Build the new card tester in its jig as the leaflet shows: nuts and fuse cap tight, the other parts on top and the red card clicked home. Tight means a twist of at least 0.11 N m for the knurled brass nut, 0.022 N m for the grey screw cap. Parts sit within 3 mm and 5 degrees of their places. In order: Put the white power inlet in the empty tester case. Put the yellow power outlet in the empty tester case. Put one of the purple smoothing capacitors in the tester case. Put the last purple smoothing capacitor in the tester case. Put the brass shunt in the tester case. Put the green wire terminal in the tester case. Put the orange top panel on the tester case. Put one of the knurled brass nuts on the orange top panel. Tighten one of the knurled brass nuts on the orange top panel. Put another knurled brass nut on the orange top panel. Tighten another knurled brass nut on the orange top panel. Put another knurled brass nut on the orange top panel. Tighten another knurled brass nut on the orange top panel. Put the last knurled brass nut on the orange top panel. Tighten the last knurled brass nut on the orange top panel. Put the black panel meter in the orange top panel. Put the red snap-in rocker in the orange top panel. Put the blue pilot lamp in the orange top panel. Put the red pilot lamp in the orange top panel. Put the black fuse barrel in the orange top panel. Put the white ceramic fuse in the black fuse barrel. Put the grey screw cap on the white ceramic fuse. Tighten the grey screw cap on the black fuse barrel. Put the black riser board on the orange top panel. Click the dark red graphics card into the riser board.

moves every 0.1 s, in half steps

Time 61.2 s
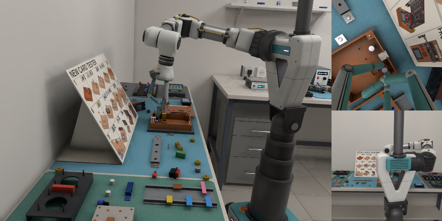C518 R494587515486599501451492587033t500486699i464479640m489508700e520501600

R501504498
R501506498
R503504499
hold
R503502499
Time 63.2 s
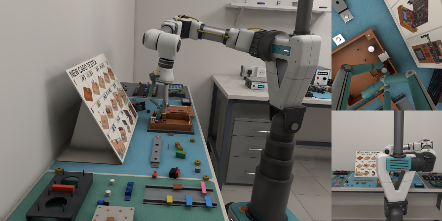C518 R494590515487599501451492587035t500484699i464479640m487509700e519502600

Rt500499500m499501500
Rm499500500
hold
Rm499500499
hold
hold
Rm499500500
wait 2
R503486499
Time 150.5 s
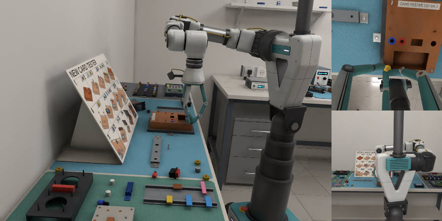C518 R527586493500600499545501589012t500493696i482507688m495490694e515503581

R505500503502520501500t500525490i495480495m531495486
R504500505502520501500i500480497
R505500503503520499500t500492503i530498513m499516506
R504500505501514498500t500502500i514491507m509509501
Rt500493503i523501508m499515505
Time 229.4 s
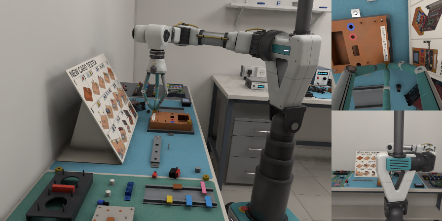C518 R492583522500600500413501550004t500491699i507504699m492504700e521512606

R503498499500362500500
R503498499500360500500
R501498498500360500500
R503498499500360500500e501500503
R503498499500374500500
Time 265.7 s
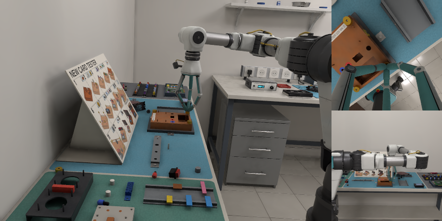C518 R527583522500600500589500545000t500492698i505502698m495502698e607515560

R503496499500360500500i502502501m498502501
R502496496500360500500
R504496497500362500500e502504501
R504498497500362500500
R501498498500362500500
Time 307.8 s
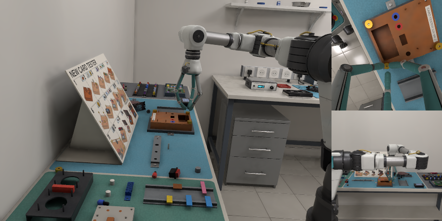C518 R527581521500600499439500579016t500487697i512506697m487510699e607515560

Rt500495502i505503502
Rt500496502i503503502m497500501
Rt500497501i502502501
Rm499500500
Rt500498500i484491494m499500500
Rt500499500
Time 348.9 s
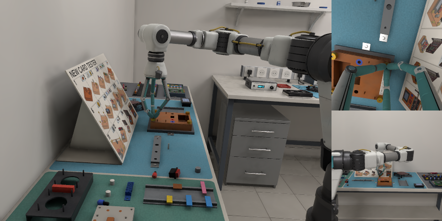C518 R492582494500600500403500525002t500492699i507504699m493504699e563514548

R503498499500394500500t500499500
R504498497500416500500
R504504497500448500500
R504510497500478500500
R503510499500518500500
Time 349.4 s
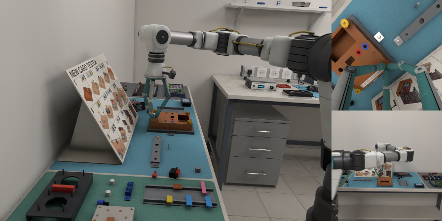C518 R492583494500600500405500469003t500491699i507504699m493503699e563515548

R503510499500552500500m500501501
R503508499500590500500e500500500
R503508499500616500500e500496500
R503508499500634500500t500503499i498499500m503499500
R503508499500640500500t500507497i493496497m507496497
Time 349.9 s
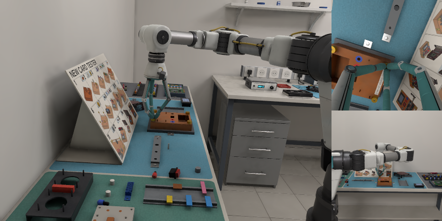C518 R492583494499600500405499530002t500492699i507503698m493504699e564514548

R503508499498642499500t500506498
R503508499498642499500i493497498
R502506501500642500500
R503506499501642498500e500500500
R503506499501642498500
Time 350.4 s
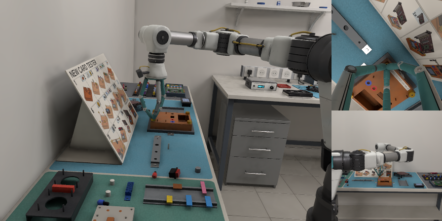C518 R492583494500600500476500597000t500493699i505502698m495503697e564515548

R503506499500642500500
R504506500500642500500
R504506500500642500500
R504506500501642498500e500500500
R504506500501642498500
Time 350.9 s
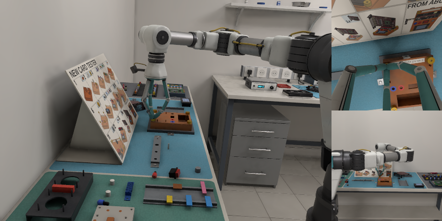C518 R492583494500600500563501578000t500493699i505502698m495503697e564515548

R504506500501642498500
R504506500500642500500
R504506500500640500500
R505506498500640500500e500500500
R504506497501642498500
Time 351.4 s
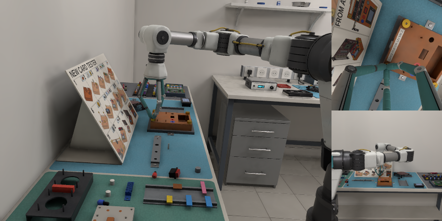C518 R492583494499600500599501486000t500493699i505502698m495502697e564515548

R504506497499642497500
R504506497498642499500
R504506497500642500500e502500501
R504506497500642500500
R504506497500642500500
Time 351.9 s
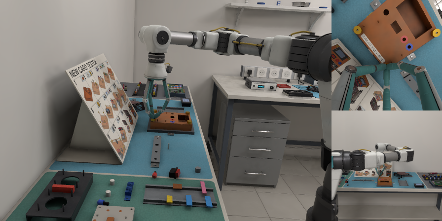C518 R492583494500600500530500405000t500493699i505502698m495502697e564514548

R504506497500642500500
R502506496500638500500
R502506496500620500500
R501506498500598500500e500498500
R501506498498562499500
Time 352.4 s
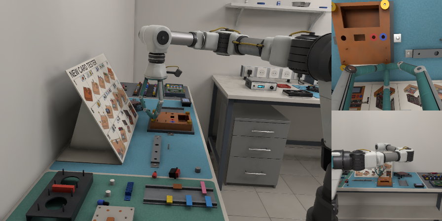C518 R493583494500600500442500419000t500493699i505502698m495502697e564514548

hold
hold
hold
hold
R501498498
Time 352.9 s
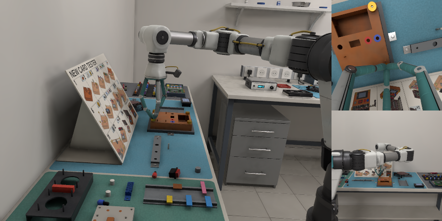C518 R493583494500600500432500427000t500493699i505502698m495502697e564514548

R501494498502498501500
R501492498502476501500
R502492496500448500500
R504494497500414500500t500498501i502502501m498502502
R504496497500386500500t500498501
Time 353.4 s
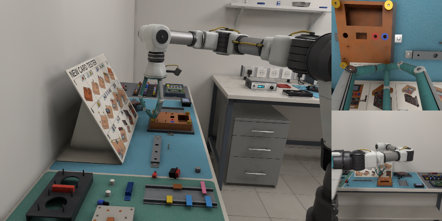C518 R492583494500600500459500409001t500493699i506503699m494504699e563514548

R503498499500370500500i502502501
R503498499500362500500e500500500
R503498499500362500500
R504496497500362500500
R504496497500362500500
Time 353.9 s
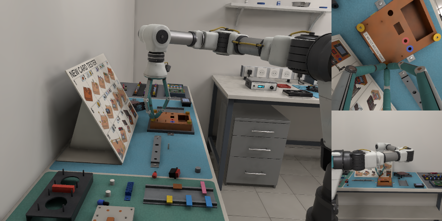C518 R492583494500600500547500412003t500492700i507504699m493504699e564514548

R504498497500360500500e500500500
R501498498499360502500
R501498498499360502500
R503496499500362500500
R503498499500362500500
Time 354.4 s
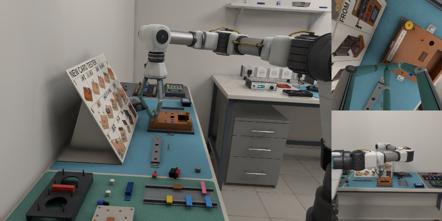C518 R493583494500600500600500505003t500492700i507504699m493504699e564514548

R502498496500362500500e503496504
R503498499500360500500
R503496499499360502500
R503496499500360500500
R504496497500362500500
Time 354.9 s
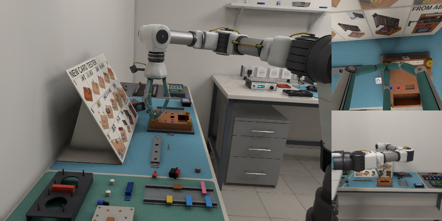C518 R492583494500600500556500583003t500492700i507504699m493504699e564514548

R504498497500362500500
R502498496500362500500e502498501
R503498499500360500500
R503498499500360500500
R501498498500360500500
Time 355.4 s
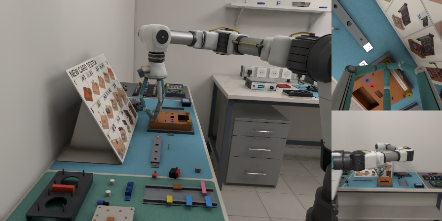C518 R493583494500600500458500591003t500492700i507504699m493504699e563514548

R501498498500362500500
R503496499500362500500
R503496499500362500500e502498501
R503496499500364500500
R502498496500382500500
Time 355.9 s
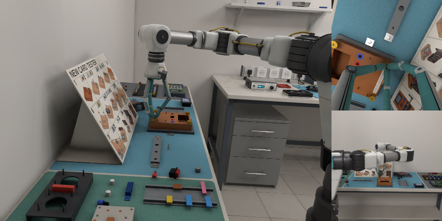C518 R492583494500600500401500512003t500492700i507504699m493504699e564514548

R502498496500406500500
R504506497500442500500
R503510499500474500500
R503510499500516500500
R503510499500550500500
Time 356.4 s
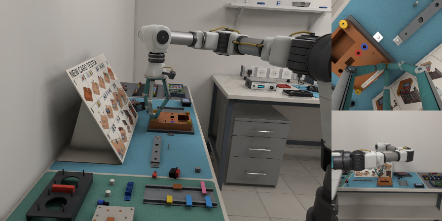C518 R492583494499600500403499475003t500492700i507504699m493504699e564514548

R503510499500590500500m499500501
R503508499501616498500i501501501e500500500
R503508499501634498500e500500500
R503508499499640497500e500500500
R504508500500642500500i501501502e504502502
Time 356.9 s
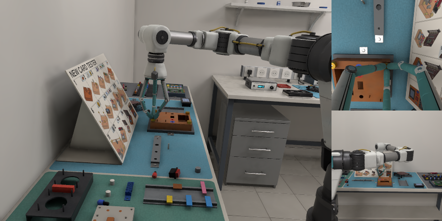C518 R492583494500600500418500557003t500492700i507503699m493504699e563514548

R504508500500642500500i501502502e504502502
R504508500500642500500m498500502e504502502
R504510500500642500500e502504501
R504510500500642500500m498500502e502504501
R504510500500642500500e502504501
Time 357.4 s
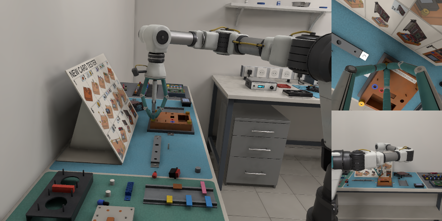C518 R492583494500600500507500600003t500492700i507503699m494504699e563514548

R504510497498642499500e502504501
R503510499498642499500i501503502e502504501
R503510499498642499500m497501502e502502501
R503510499501642498500e502502501
R505510498501642498500e502502501
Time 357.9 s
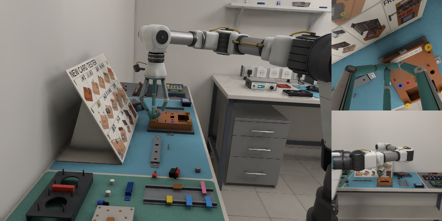C518 R492583494500600500589500546003t500492700i507504700m494504700e563514548

R505510498501642498500m496500502e502504501
R505510498500642500500e504504502
R503510499500642500500e502504501
R503510499500642500500i502504502e502504501
R503510499500642500500e502504501
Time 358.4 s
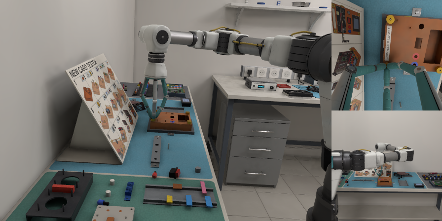C518 R492583494500600500585500447003t500492700i507503700m494504700e564514548

R503510499500642500500m495501501e502502501
R503510499500642500500i502505501e504500502
R503510499500642500500
R501510498500642500500
R501508498501642498500i503505502m495501502
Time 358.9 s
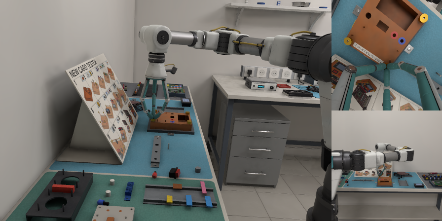C518 R492583494499600500499500400003t500492700i507503699m493504699e564514548

R503508499501638498500
R503508499500620500500
R503508499500596500500i503505503m495501503
R503508499500562500500
Rm495501503
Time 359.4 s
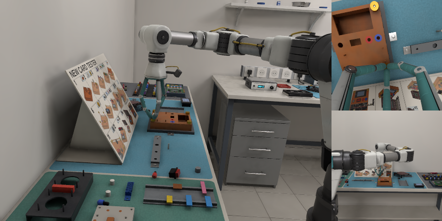C518 R492583494499600500433499426003t500492700i506504699m493504699e564515548

Ri504505503
hold
Ri504506502
hold
R502502501i505506502
R503496499501498498500
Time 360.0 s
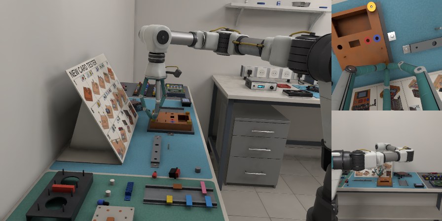C518 R492583494499600500431499427003t500492700i507504699m493504699e564515548

R503496499501476498500
R503496499500448500500i499498500m494501502e500496500
R503498499500414500500i497496498
R503498499500386500500i497496498
R501498498500370500500i498497499m502500499
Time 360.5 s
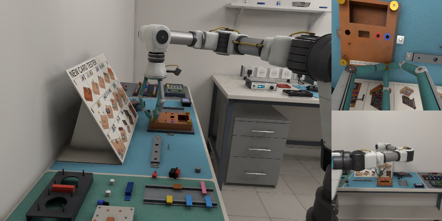C518 R493583494500600500468500405008t500492700i508506700m488505702e564514548

R502496496500362500500m504499498
R504496497500362500500m505499498e502498501
R504498497500360500500
R503498499499360502500
R503498499499360502500
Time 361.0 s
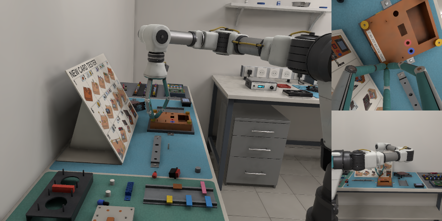C518 R493583494500600500564500423004t500492700i507504700m493504700e563514548

R503498499500362500500
R504498497500362500500e498498499
R502498496500362500500
R501496498499360502500
R503496499499360502500
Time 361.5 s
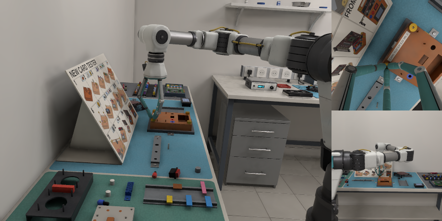C518 R492583494500600500599500515004t500492700i508504700m493504700e563514548

R503498499500360500500
R503498499500362500500
R501498498500362500500e498498499
R501496498499360502500
R504496497499360502500
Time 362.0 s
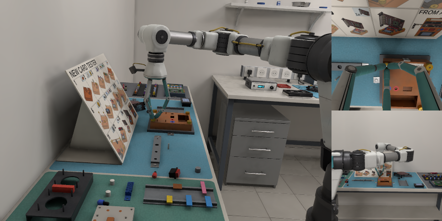C518 R492583494500600500539500592004t500492700i507504700m493504700e563514548

R504498497500360500500
R504498497500362500500
R503498499500362500500e500500500
R503496499500362500500
R503496499500360500500
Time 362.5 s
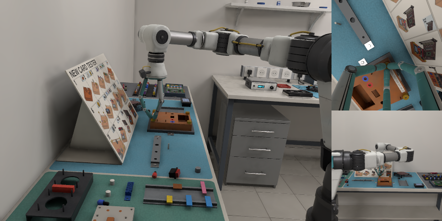C518 R493583494500600500441500581004t500492700i507504700m493504700e564514548

R501498498500360500500
R501498498500360500500e500500500
R501498498500364500500
R504496497500382500500
R504498497500406500500
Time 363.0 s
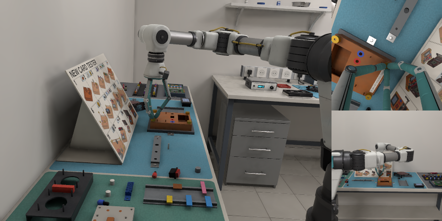C518 R492583494500600500400500494004t500492700i507504700m493504700e563514548

R504504497500442500500
R503510499500476500500
R503510499500516500500
R503510499500550500500
R503510499500588500500e502500501
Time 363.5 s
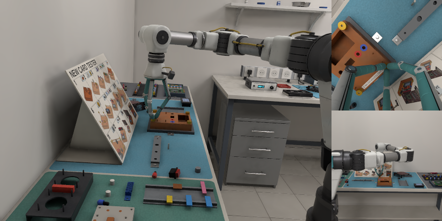C518 R492583494500600500402500480003t500492700i507503699m493504699e563515548

R503510499500616500500i501502501e500500500
R504510500501634498500e500500500
R504510500501640498500e500502500
R504508500500642500500m500500501e502500501
R504508500500642500500i501503501
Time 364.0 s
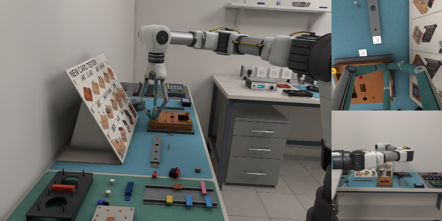C518 R492583494500600500418500557003t500492700i507503699m493504699e563514548

R504508500500642500500
R503508499498642499500i501503502m499500502
R503508499498642499500
R503508499500642500500i500503502
R503510499501642498500m498499501e500502500
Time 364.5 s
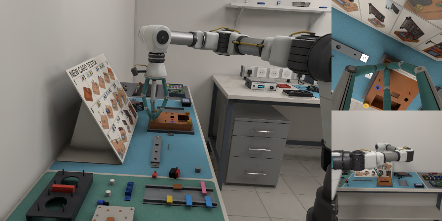C518 R492583494500600500517500599003t500492700i508503699m494505699e564515548

R503510499501642498500e500498500
R503510499500642500500i500504501e502500501
R504510500500642500500m497500501e502502501
R504510500500642500500e502502501
R504510500500642500500
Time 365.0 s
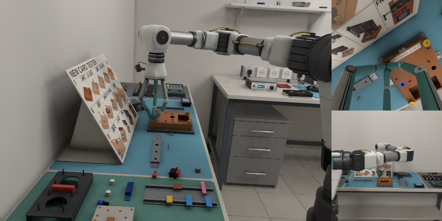C518 R492583494500600500593500537003t500492700i507503699m494504699e563514548

R503510499500642500500m497500502
R503508499500642500500i500505502
R503508499500642500500
R503510499500642500500m497500502
R503510499500642500500i501506502e502500501
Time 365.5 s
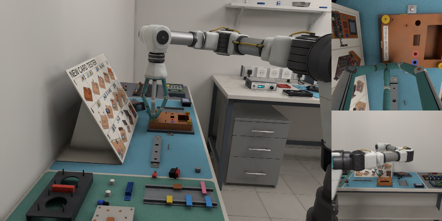C518 R492583494499600500579500439003t500492700i507503699m493504699e564515548

R503510499498642499500e502498501
R503510499499642497500
R503510499501642498500
R503510499501642498500m496500502
R503510499500638500500i501507502
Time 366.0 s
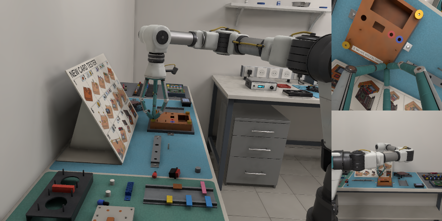C518 R492583494500600500489500401003t500492700i507503699m493504700e563514548

R503510499500620500500m496500501
R503510499500598500500i502506501
R503510499501562498500
hold
Ri503504502
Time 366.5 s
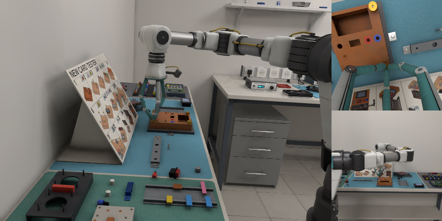C518 R492583494500600500432499427004t500492700i506506699m492504699e564515548

Ri504503502
Rm497500502
R503508499
R503502499i505502502
R503496499500498500500i505502503
R503494499500476500500m497501502
R503496499500450500500i501499501m497501502e502494501
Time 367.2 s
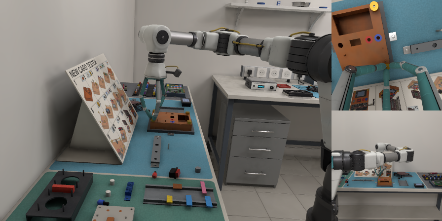C518 R492583494500600499434499425007t500492700i510508702m492504700e564515548

R503496499502414501500i497497498
R503496499502386501500i497497498m501500499
R504496497500368500500m502499498
R503498499500362500500m502499498
R501498498500362500500
